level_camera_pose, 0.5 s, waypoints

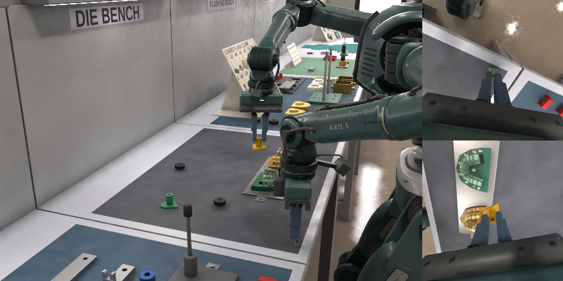R 127 387 1149, -1 100 0, -100 -1 3, 15. L 162 460 783, 0 100 0, -15 0 -99, 7. Base. Camera 1355, 0 33 95, 100 1 0
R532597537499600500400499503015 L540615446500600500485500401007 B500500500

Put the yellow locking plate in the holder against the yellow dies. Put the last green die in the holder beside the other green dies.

R547598547500600500407500536000 L540615446500600500485500401000
